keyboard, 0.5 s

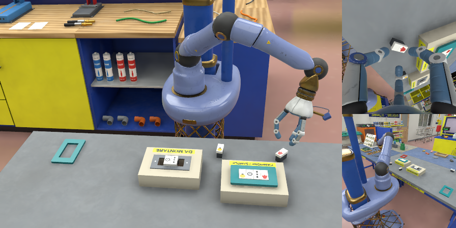R 363 767 1030, -33 91 -26, -69 -42 -58, 45, tips 0 -31 147, 26 15 147, -26 15 146. Base. Camera 847, -3 53 85, 100 6 0

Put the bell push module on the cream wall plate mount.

> d2 f5 s1
